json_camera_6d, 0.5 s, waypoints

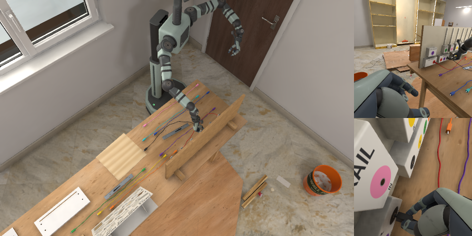R 205 99 2051, 77 39 51, -61 69 39, 0, tips 11 31 104, 14 50 105, 6 38 53, -9 36 47. L 459 -552 2228, -70 64 32, -52 -76 39, 14, tips 13 -20 105, 13 -58 106, 5 -36 63, -8 -34 55. Base. Camera 1892, 5 -48 -88
{"right": {"position": [0.205, 0.099, 2.051], "rotation": [0.200, 0.611, -0.766, -0.607, 0.691, 0.392], "gripper": 0.000, "thumb": [0.011, 0.031, 0.104], "index": [0.014, 0.050, 0.105], "middle": [0.006, 0.038, 0.053], "ring": [-0.009, 0.036, 0.047]}, "left": {"position": [0.459, -0.552, 2.228], "rotation": [-0.492, -0.109, -0.864, -0.519, -0.759, 0.392], "gripper": 0.014, "thumb": [0.013, -0.020, 0.105], "index": [0.013, -0.058, 0.106], "middle": [0.005, -0.036, 0.063], "ring": [-0.008, -0.034, 0.055]}, "base": [0.000, 0.000, 0.000]}

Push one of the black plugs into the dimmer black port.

{"right": {"position": [0.218, 0.101, 2.047], "rotation": [0.197, 0.608, -0.769, -0.604, 0.693, 0.394], "gripper": 0.000, "thumb": [0.019, 0.060, 0.089], "index": [0.020, 0.020, 0.088], "middle": [0.006, 0.037, 0.054], "ring": [-0.009, 0.036, 0.047]}, "left": {"position": [0.460, -0.551, 2.228], "rotation": [-0.490, -0.104, -0.866, -0.527, -0.756, 0.388], "gripper": 0.014, "thumb": [0.013, -0.020, 0.105], "index": [0.013, -0.058, 0.106], "middle": [0.005, -0.036, 0.062], "ring": [-0.008, -0.033, 0.056]}, "base": [0.000, 0.000, 0.000]}
